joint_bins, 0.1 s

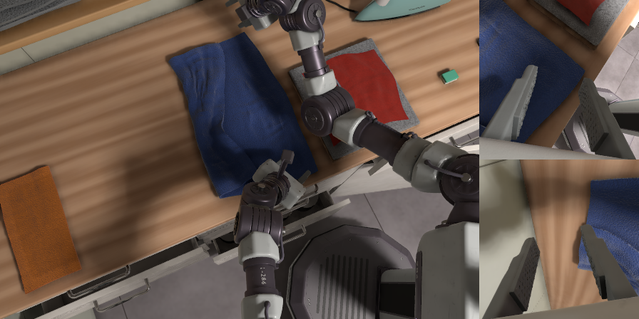R joints 51 28 45 77 -39 -102 -66, 573 -645 119, 46 -28 -84, -61 59 -53, 50. L joints 94 -10 -108 81 -29 28 -109, 371 -280 55, -40 -59 -70, -83 56 0, 50. Torso joints 720. Camera 479 5 1097, 3 -26 -96, -99 -13 0

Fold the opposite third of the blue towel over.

131 127 138 125 131 120 127 123 128 128 128 128 128 128 128 122 128
